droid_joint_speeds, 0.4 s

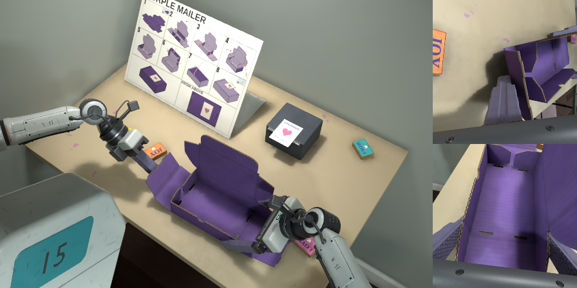R joints 101 43 -111 90 -38 49 -67, 508 -56 20, 0 74 -68, 100 0 0, 122. L joints 103 59 -107 93 -45 59 -162, 507 179 34, 9 -68 -72, -6 -73 68, 0. Torso joints 196. Base. Camera -15 -336 1087, 52 34 -78, 54 -84 -1

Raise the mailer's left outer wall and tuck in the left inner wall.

[0.06, -0.05, -0.03, -0.02, -0.05, 0.03, 0.07, 0.07, 0.13, -0.14, 0.03, 0.06, -0.07, 0.01, 0.27, 1.00, -0.001, 0.000, 0.000, 0.000]
